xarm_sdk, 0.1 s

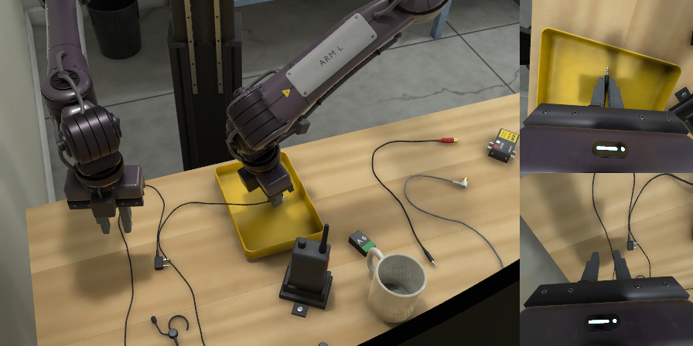R 413 -143 897, 0 0 -100, -2 100 0, 24. L 307 127 825, -10 21 -97, 90 44 0, 6. Base. Camera 992 48 1668, -66 5 -75, 6 100 2
right.set_servo_cartesian([412.9, -142.7, 897.5, 179.9, -0.3, -179.0])
right.set_gripper_position(186)
left.set_servo_cartesian([307.4, 127.1, 824.6, -179.9, -13.6, 115.9])
left.set_gripper_position(47)
base.move(0.0, 0.0, 0.0)

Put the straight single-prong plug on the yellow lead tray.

right.set_servo_cartesian([412.2, -142.0, 897.7, 180.0, -0.2, -179.0])
left.set_servo_cartesian([306.8, 128.0, 821.3, -179.9, -13.5, 115.8])
left.set_gripper_position(1)
base.move(0.0, 0.1, 0.0)
